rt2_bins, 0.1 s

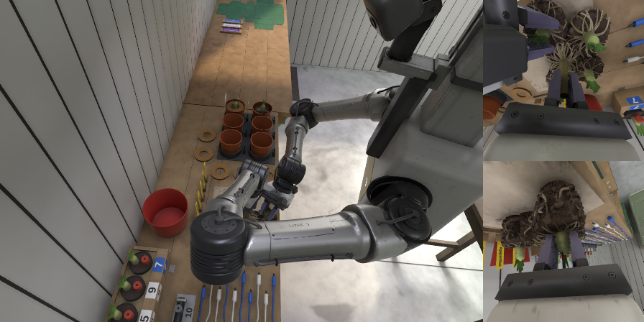R 325 127 95, 16 58 -80, -97 26 0, 23. L 383 160 145, 0 -1 -100, 17 99 -1, 13. Base. Camera 243 640 956, 23 -61 -76, -91 -41 6

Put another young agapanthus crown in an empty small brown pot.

0 128 128 127 128 129 128 200 128 128 128 128 128 128 255 128 128 128
